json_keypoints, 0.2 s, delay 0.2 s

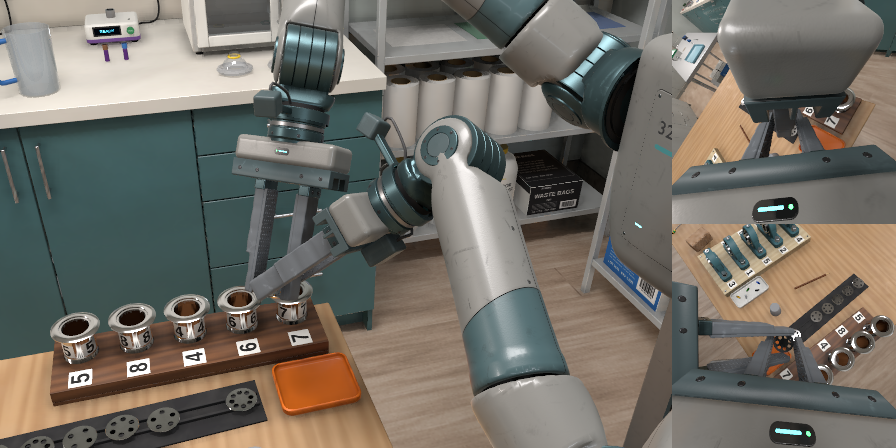R 584 -179 161, 36 36 -86, 57 -82 -11, 37. L 581 -180 162, 60 -44 -67, -78 -49 -38, 37. Camera 803 416 632, -38 -76 -53, -89 45 0
{"right": {"points": [541.6, -222.4, 263.9, 568.1, -155.5, 163.7, 600.5, -202.2, 157.4]}, "left": {"points": [508.3, -126.9, 242.4, 558.1, -193.6, 151.4, 603.0, -165.5, 173.3]}}

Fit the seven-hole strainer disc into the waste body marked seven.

{"right": {"points": [541.1, -222.4, 264.0, 568.4, -156.5, 163.7, 599.6, -201.4, 157.7]}, "left": {"points": [507.3, -126.9, 241.8, 551.0, -198.1, 148.0, 609.0, -161.5, 176.7]}}
